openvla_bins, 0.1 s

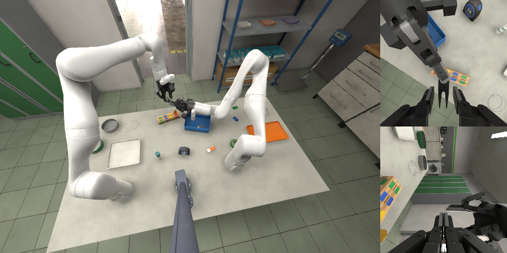R -110 -151 829, -97 -21 15, -1 -54 -84, 1. L -145 -189 819, 11 62 77, -73 58 -36, 36. Camera 811, 0 -53 -85

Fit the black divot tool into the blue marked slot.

127 128 128 121 131 125 0 126 123 121 128 128 128 108
